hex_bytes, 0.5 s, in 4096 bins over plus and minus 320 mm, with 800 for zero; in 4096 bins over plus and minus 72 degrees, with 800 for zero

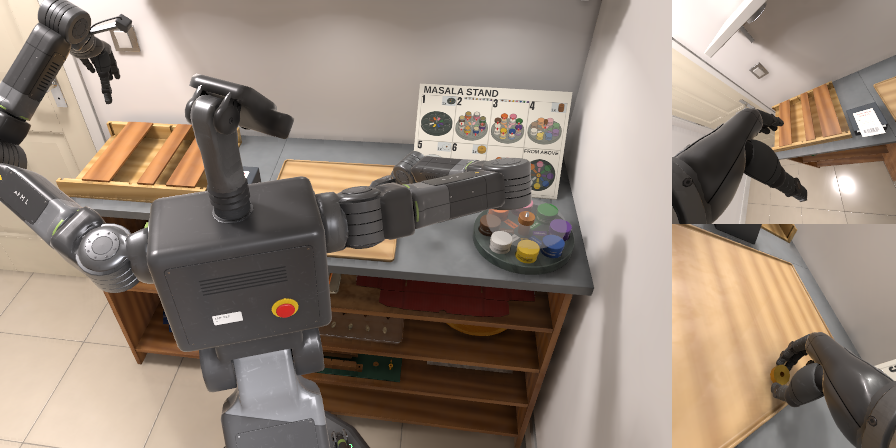R 86 1030 1220, 1 100 -2, -51 3 86, 26, tips 15 26 125, 24 67 125, 6 67 125, -10 40 65, -21 39 60. L -538 588 1170, 0 100 0, 18 0 -98, 96, tips 15 12 123, 21 -106 124, 4 -106 125, -13 -107 122, -28 -104 102. Base. Camera 1053, -3 66 75, 100 5 0

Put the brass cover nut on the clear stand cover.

78A77F7858028017C8EDD8118BC7A57F578D7E07FC7917D48017FF7E18028077E28007FE801800800800000800800800800800800800800800800800800800800800800800800
